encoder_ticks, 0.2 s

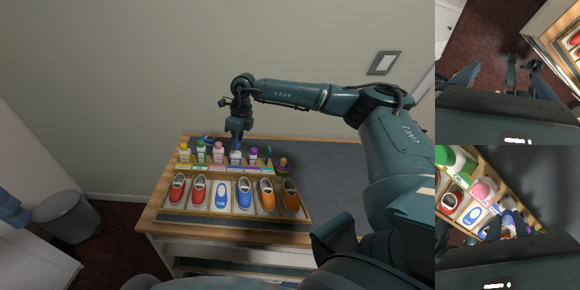R joints 105 56 -99 97 -82 91 11, 479 -291 147, 3 0 -100, 51 -86 1, 26. L joints 119 61 -88 123 117 -105 66, 329 237 252, 0 0 -100, 0 -100 0, 110. Torso joints 327. Base. Camera 109 -37 461, 73 -35 -59, -43 -90 0
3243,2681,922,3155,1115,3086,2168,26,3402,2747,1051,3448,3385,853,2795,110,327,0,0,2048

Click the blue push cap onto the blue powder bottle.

3243,2683,922,3156,1114,3086,2166,0,3402,2747,1051,3448,3385,853,2795,110,327,0,0,2048
